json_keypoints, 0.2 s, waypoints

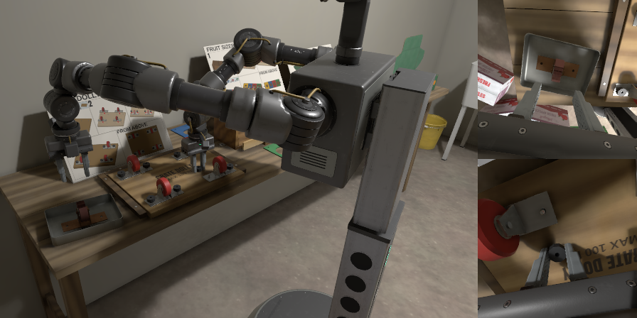R 520 26 39, 0 0 -100, 38 92 0, 26. L 642 441 174, 0 0 -100, -47 -88 0, 52. Base. Camera -216 1004 751, 44 -76 -48, -85 -52 4
{"right": {"points": [520.0, 26.3, 159.1, 510.8, 4.7, 39.2, 528.2, 47.0, 39.0]}, "left": {"points": [642.3, 440.4, 293.7, 625.5, 409.0, 173.7, 658.8, 472.3, 173.8]}, "base": [0.0, 0.0, 0.000]}

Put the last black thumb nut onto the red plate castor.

{"right": {"points": [515.9, 27.7, 177.9, 507.8, 8.7, 58.0, 523.1, 45.9, 57.8]}, "left": {"points": [642.2, 440.4, 293.8, 625.5, 408.9, 173.7, 658.8, 472.2, 173.8]}, "base": [-0.1, 0.0, 0.000]}
